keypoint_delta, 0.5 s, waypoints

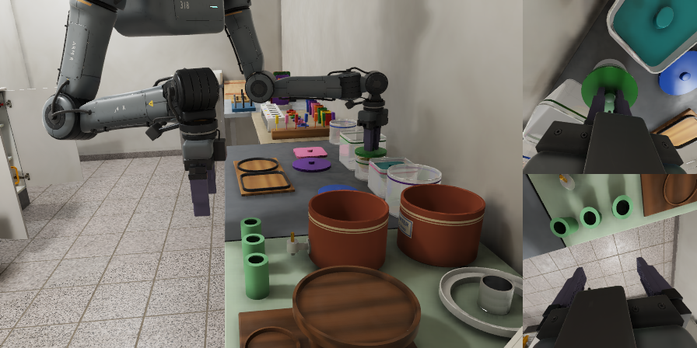R -119 302 711, 0 100 0, 0 0 -100, 94. L 351 379 1281, 0 100 0, -81 0 -58, 20. Base. Camera 488, -1 34 94, 100 4 0

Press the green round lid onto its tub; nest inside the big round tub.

R500500500 L497530500506499504496499497 B500500500
